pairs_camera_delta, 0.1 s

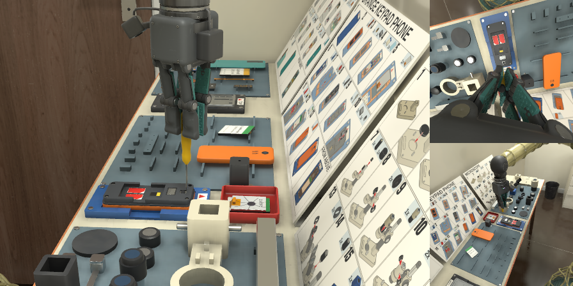R -39 -29 760, -1 92 40, 55 -33 77, 6. Base. Camera 404, 0 -92 -39

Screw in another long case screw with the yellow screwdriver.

position x=-2 y=+3 z=-6 rotation rx=-0.1 ry=-22.5 rz=-9.6 grip=-6 | base forward=+0 left=+0 turn_left=+0.0
